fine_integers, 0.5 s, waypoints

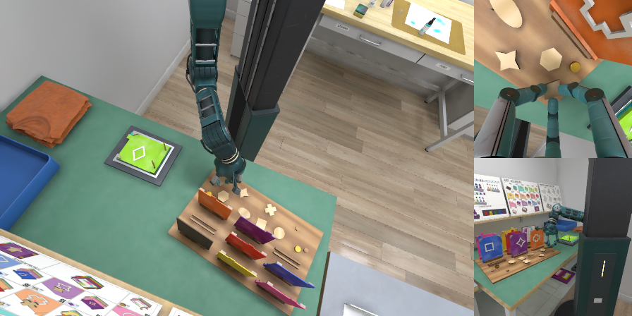R 66 278 61, 12 2 -99, 83 -54 9, 20, tips 0 -20 152, 16 9 151, -14 8 150. Base. Camera 215 558 863, -25 -39 -89, -95 26 15
6636,27801,6090,27159,14796,1807,1990,0,-1984,15169,1605,926,15061,-1418,819,15050,0,0,0

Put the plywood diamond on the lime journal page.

11074,24977,7894,21058,20830,5331,497,0,-1378,14920,908,544,14723,-798,423,14728,26,0,1
